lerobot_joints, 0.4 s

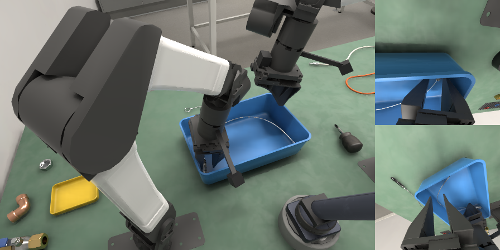R joints 47 5 102 62 83 -26, 264 -78 105, 4 22 -98, -96 28 2, 27. L joints 52 -2 130 53 102 46, 190 142 19, 15 14 -98, 9 98 16, 28. Camera -92 219 500, 66 -10 -74, -25 -96 -10
{"right_j1.pos": 47.2, "right_j2.pos": 4.8, "right_j3.pos": 102.4, "right_j4.pos": 61.9, "right_j5.pos": 83.3, "right_j6.pos": -26.0, "right_grip.pos": 36, "left_j1.pos": 51.6, "left_j2.pos": -2.1, "left_j3.pos": 130.1, "left_j4.pos": 53.3, "left_j5.pos": 101.8, "left_j6.pos": 45.9, "left_grip.pos": 38}

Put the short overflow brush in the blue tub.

{"right_j1.pos": 47.1, "right_j2.pos": 4.8, "right_j3.pos": 102.3, "right_j4.pos": 62.1, "right_j5.pos": 83.2, "right_j6.pos": -26.4, "right_grip.pos": 36, "left_j1.pos": 51.6, "left_j2.pos": -0.8, "left_j3.pos": 126.0, "left_j4.pos": 56.2, "left_j5.pos": 102.0, "left_j6.pos": 42.2, "left_grip.pos": 38}
